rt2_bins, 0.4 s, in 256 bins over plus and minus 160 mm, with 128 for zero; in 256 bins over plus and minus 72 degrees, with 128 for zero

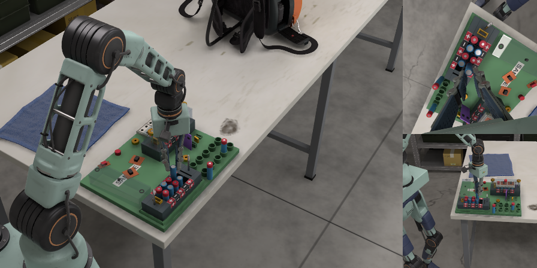R 430 196 982, 0 -1 -100, -92 39 0, 16. Base. Camera -101 -791 2066, 40 64 -66, 84 -54 0

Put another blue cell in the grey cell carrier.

0 128 128 106 129 128 128 197 128 128 128
